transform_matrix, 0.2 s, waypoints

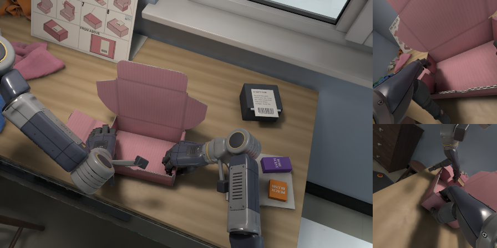R 473 -114 31, -5 19 -98, -23 96 19, 3, tips 16 44 121, 21 62 125, 5 62 124, -12 62 121, -28 63 109. L 432 75 42, 10 7 -99, -86 -50 -12, 96, tips 15 31 112, 21 -124 112, 4 -125 113, -12 -124 110, -29 -120 89. Base. Camera 122 -223 807, 55 16 -82, 38 -92 8
right matrix: -0.973 -0.226 -0.046 0.473 -0.230 0.955 0.187 -0.114 0.002 0.193 -0.981 0.031; gripper: 0.003; thumb: 0.016 0.044 0.121; index: 0.021 0.062 0.125; middle: 0.005 0.062 0.124; ring: -0.012 0.062 0.121; little: -0.028 0.063 0.109
left matrix: 0.507 -0.856 0.100 0.432 -0.862 -0.503 0.067 0.075 -0.007 -0.120 -0.993 0.042; gripper: 0.096; thumb: 0.015 0.031 0.112; index: 0.021 -0.124 0.112; middle: 0.004 -0.125 0.113; ring: -0.012 -0.124 0.110; little: -0.029 -0.120 0.089
base: 0.000 0.000 0.000

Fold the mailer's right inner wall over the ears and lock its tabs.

right matrix: -0.982 -0.184 -0.039 0.463 -0.188 0.964 0.189 -0.108 0.003 0.193 -0.981 0.032; gripper: 0.000; thumb: 0.019 0.070 0.108; index: 0.020 0.042 0.117; middle: 0.005 0.053 0.121; ring: -0.012 0.060 0.120; little: -0.027 0.061 0.108
left matrix: 0.469 -0.877 0.102 0.430 -0.883 -0.465 0.063 0.082 -0.008 -0.119 -0.993 0.042; thumb: 0.015 0.031 0.111; middle: 0.004 -0.124 0.114
